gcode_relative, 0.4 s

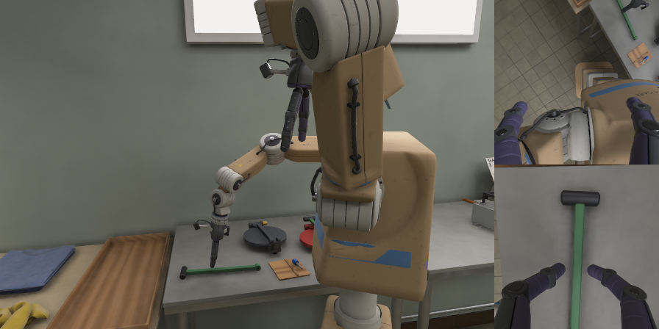R 492 -63 933, 18 9 -98, 45 -89 0, 28, tips 0 -23 146, 0 22 146. L 130 226 1406, 14 0 -99, 0 -100 0, 126, tips 0 75 146, 0 -74 147. Base. Camera 1 801 1473, 37 -91 -19, -93 -37 -3

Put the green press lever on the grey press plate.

T1 G91 G1 X-0.4 Y-1.4 Z-0.3 A0.0 B0.0 C0.0 S28.2
